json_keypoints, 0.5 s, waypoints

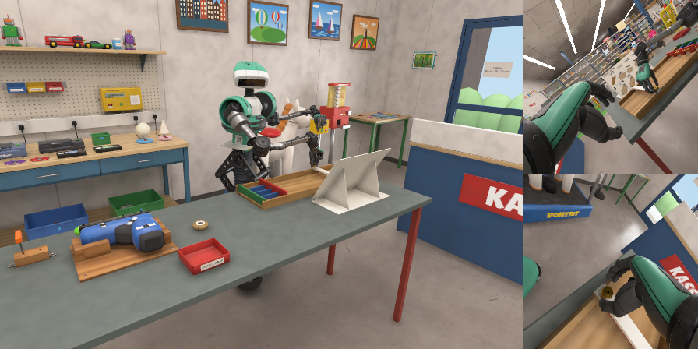R 462 40 75, 0 -1 -100, 10 100 -1, 43, tips 15 17 124, 24 76 125, 6 76 125, -10 40 66, -22 39 60. L 399 363 244, 32 -47 -82, -47 67 -57, 50, tips 15 -14 124, 24 -79 125, 6 -79 125, -10 -40 66, -21 -39 59. Base. Camera 999 -1927 697, -39 86 -33, 91 42 2
{"right": {"points": [461.6, 42.0, 194.9, 458.5, 8.9, 75.3, 464.8, 72.1, 74.5], "thumb": [15.0, 17.2, 124.1], "index": [23.8, 75.6, 124.9], "middle": [6.1, 75.7, 125.2], "ring": [-9.7, 40.3, 66.1], "little": [-21.5, 39.1, 59.8]}, "left": {"points": [360.0, 419.7, 342.7, 382.3, 386.7, 224.2, 415.0, 339.4, 264.2], "thumb": [14.5, -14.2, 124.4], "index": [24.0, -79.5, 125.2], "middle": [6.5, -78.9, 124.9], "ring": [-10.0, -40.2, 66.3], "little": [-21.2, -38.9, 59.2]}, "base": [0.0, 0.0, 0.000]}

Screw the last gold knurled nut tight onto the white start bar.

{"right": {"points": [462.3, 37.0, 193.9, 471.1, 8.7, 74.2, 452.9, 62.2, 73.6], "thumb": [15.0, 23.0, 123.5], "index": [23.2, 72.9, 124.9], "middle": [6.1, 70.5, 124.5], "ring": [-9.8, 39.9, 65.5], "little": [-21.4, 39.1, 59.3]}, "left": {"points": [360.2, 419.8, 342.6, 382.6, 386.9, 224.1, 415.3, 339.6, 264.1], "thumb": [14.6, -15.1, 124.4], "index": [24.1, -79.6, 125.2], "ring": [-10.0, -40.3, 65.8], "little": [-20.9, -38.9, 59.2]}, "base": [-0.1, 0.0, 0.000]}
